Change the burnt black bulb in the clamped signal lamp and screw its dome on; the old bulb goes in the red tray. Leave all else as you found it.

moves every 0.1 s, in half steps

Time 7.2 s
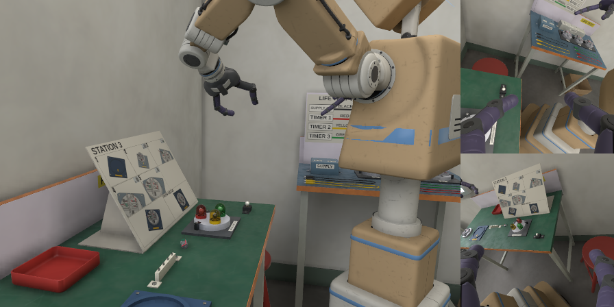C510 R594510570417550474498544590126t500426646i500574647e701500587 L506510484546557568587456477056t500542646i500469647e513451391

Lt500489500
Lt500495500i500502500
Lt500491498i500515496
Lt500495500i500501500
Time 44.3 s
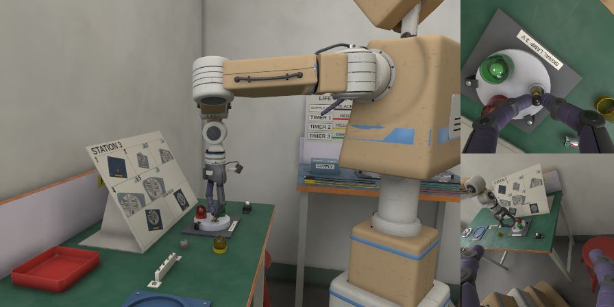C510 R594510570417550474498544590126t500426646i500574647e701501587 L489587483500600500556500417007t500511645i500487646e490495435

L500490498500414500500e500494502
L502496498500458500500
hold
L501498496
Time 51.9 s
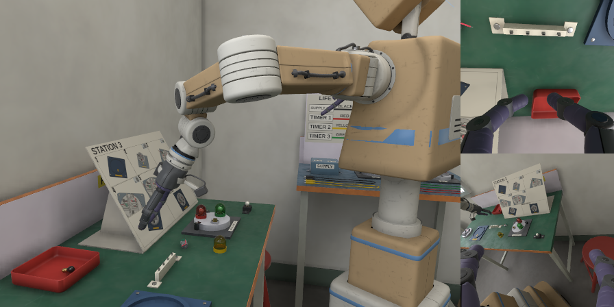C510 R594510570417550474498544590126t500426646i500574647e700501588 L455572429453588500488494401022t500520646i500481647e506493382

L592500568505512491500
L586498581507514493500
L577498588507514493500e458486562
L572500595507514493500
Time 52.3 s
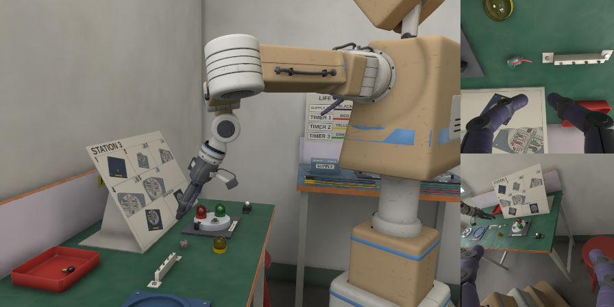C510 R594510570417550474498544590126t500426646i500574647e700501588 L472572447457590509478499403022t500520646i500481647e500491390

L564498598509514493500
L562498600511514492500
L558498599511514492500
L556498599511514492500
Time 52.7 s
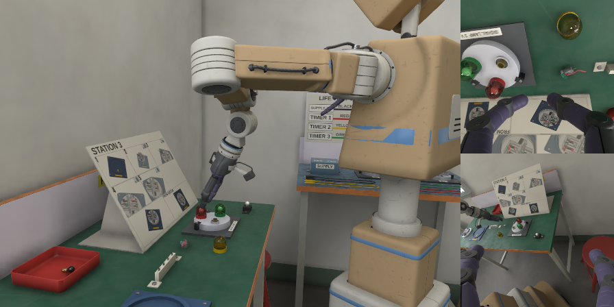C510 R594510570417550474498544590126t500426646i500574647e700501588 L484573467462591518469506405022t500520646i500481647e492489409

L556498599509514493500e479494598
L556496599509514495500e490492600
L556496599511514494500e494496592
L556496599511514494500e502500589
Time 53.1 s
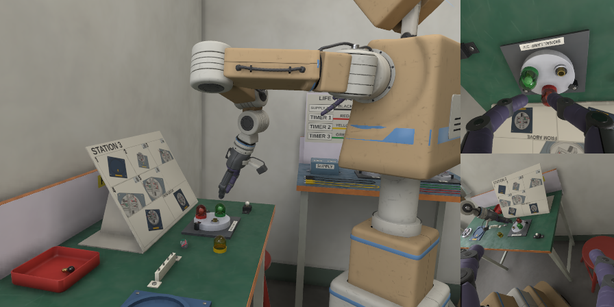C510 R594510570417550474498544590126t500426646i500574647e700500587 L497573492469590529459515410022t500520646i500481647e489488430

L556496599507514491500
L554498600500514488500
L552498602487514482500
L551500604472512476500
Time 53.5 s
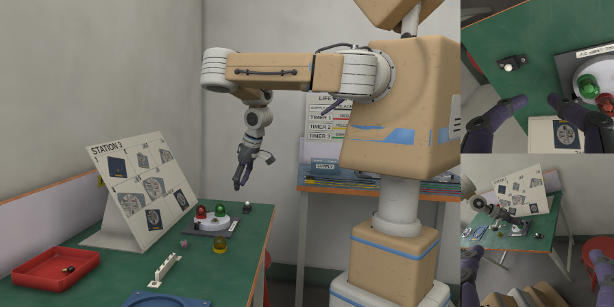C510 R594510570417550474498544590126t500426646i500574647e700501587 L509573515482595526452515414023t500520646i500481647e493488452

L544512589464510475500
L538536568463510477500e573510617
L524550545471508482500e569514593
L509548521485506490500e548518556
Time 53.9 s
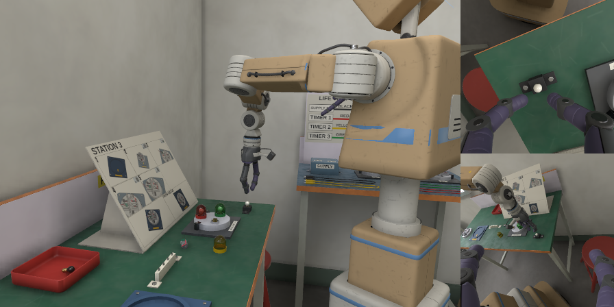C510 R594510571417550474498544590126t500426646i500574647e700501587 L517580527498600504448502415023t500520646i500481647e507489477

L500534502491502495500
L497514496
hold
hold
hold
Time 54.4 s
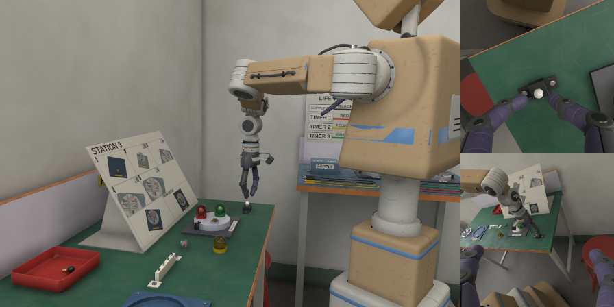C510 R594510570417550474498544590126t500426646i500574647e701500587 L517585528500600500447500415023t500520646i500481647e511492480

hold
L499498496
L499500494
L499500494
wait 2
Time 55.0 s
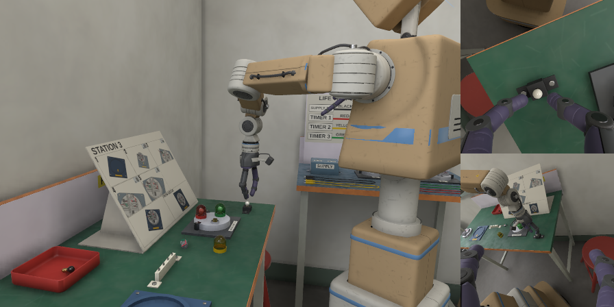C510 R594510570417550474498544590126t500426646i500574647e701500587 L516586528500600500447500415023t500520646i500481647e510492480

L498514498
L494530499
L492534499
L492530499t500495500i500505500
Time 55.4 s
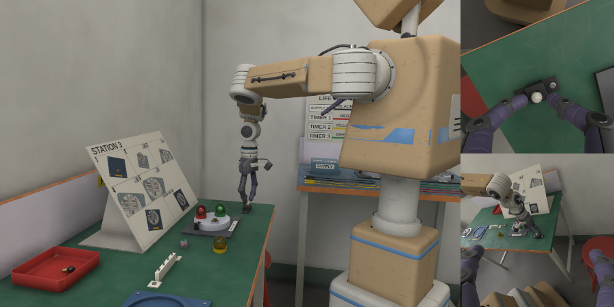C510 R594510570417550474498544590126t500426646i500574647e700500587 L515591528500600499447500415023t500520646i500481647e511495481

L496516501
Lt500495500i500505500
Lt500495500i500505500
Lt500495500i500505500
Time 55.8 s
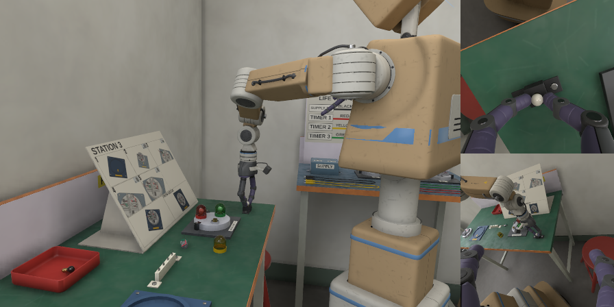C510 R594510570417550474498544590126t500426646i500574647e701500587 L515593529500600500447500415013t500515646i500485647e512497481

Lt500497499i500504499
Lt500493497i500511495
L499496496t500489494i500518491
L501478496502494502500t500487494i500519491
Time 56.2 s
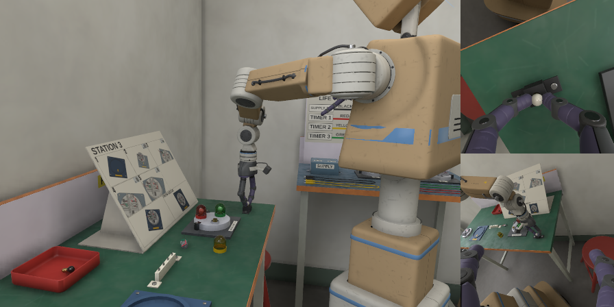C510 R594510570417550474498544590126t500426646i500574647e700500587 L515593529500600500447500415009t500513646i500487646e512497481

L501458494506488503500t500486494i500519491
L498440486515474506500t500487494
L491426477525460509500
L480430456534452510500e438468414
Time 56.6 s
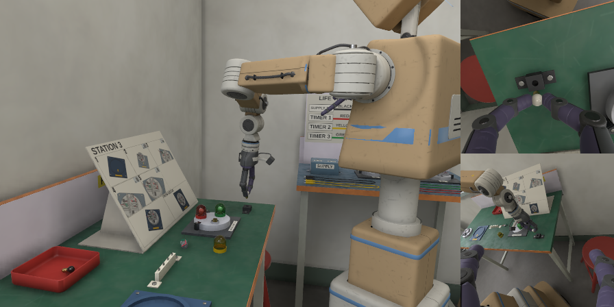C510 R594510570417550474498544590126t500426646i500574647e701500587 L514582527494599510464508407008t500513646i500488646e504491472

L469442438538448511500e440478399
L463466422538448511500e453496395
L458484413536446509500e462510396
L453492409518444496500e472504411
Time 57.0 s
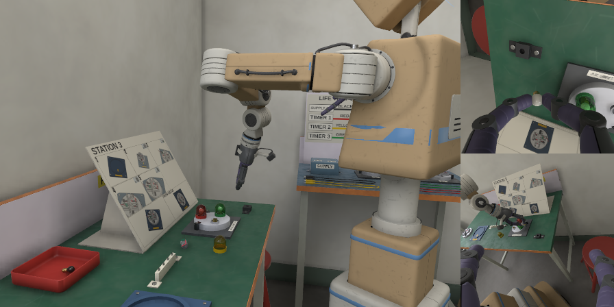C510 R594510570417550474498544590126t500426646i500574647e701500587 L507573514479593531495530405008t500513646i500488646e492489449

Re494504503 L449498410495444480500
L448498414480446472500
L453498422475448467500e497474466
L455506425475450467500e498484474
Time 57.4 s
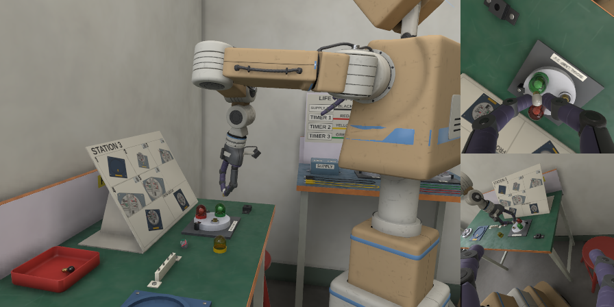C510 R594510570417550474498544590126t500426646i500574647e700501587 L495573493484598515542521412008t500513646i500488646e490486436

L459512433478454469500e497498480
L474524455483466478500
L489532477488478487500
L497522490
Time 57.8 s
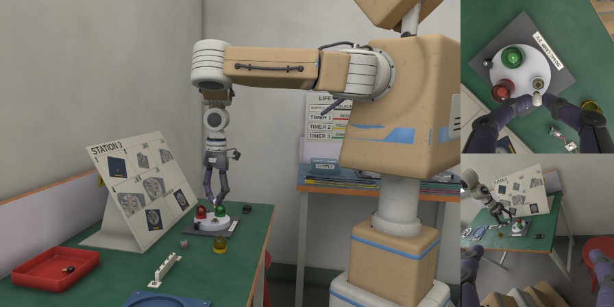C510 R594510570417550474498544590126t500426646i500574647e701500587 L489577483499600501565502424008t500513646i500488646e490487434

hold
L502498498500500500500
hold
hold
hold
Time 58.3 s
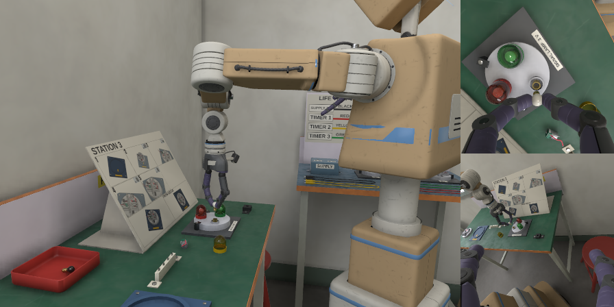C510 R594510570417550474498544590126t500426646i500574647e701500587 L489579483500600500567499426008t500513646i500488646e490488435

hold
L502498500
hold
L502496500
hold
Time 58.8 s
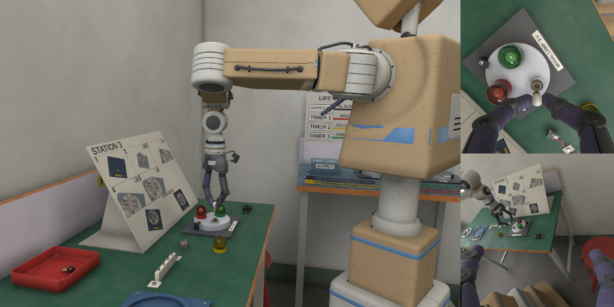C510 R594510570417550474498544590126t500426646i500574647e701500587 L489579483500600500567500426008t500513646i500488646e490488435

hold
hold
L500512498497498496500
L500526498495498493500
